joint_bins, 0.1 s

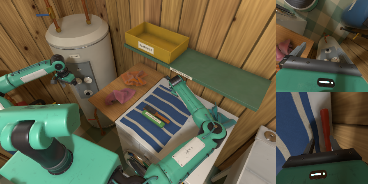R joints 85 33 -92 74 -120 69 -26, 812 -251 39, 49 -15 -86, 83 -24 51, 54. L joints 99 77 -88 119 97 -98 42, 462 405 154, 0 0 -100, 0 100 0, 110. Torso joints 578. Base. Camera 11 -306 899, 59 29 -75, 41 -91 -3

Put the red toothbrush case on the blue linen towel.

128 124 130 117 136 130 118 118 128 128 128 128 128 128 128 255 128 128 128 128
